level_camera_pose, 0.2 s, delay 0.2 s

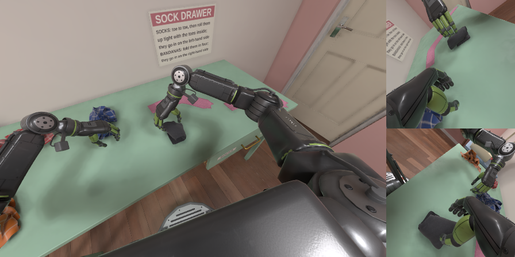R -98 450 374, 11 99 6, -85 12 -51, 62, tips 15 8 124, 21 85 126, 4 85 125, -13 85 121, -28 88 109. L -368 491 309, 0 100 1, -75 1 -66, 38, tips 15 -20 124, 21 -73 125, 4 -73 126, -12 -73 122, -28 -76 109. Base. Head -18 52. Camera 723, 0 79 61, 100 0 0
R476612343511599506415512449062t500500500i500500500m500500500r500500500l500500500 L408623327500600501425501434038t500500500i500500500m500500500r500500500l500500500 B500500500 E500500

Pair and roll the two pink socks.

R476612344511599506415512449062 L403623322500600501426501433038m500500499 B508485491
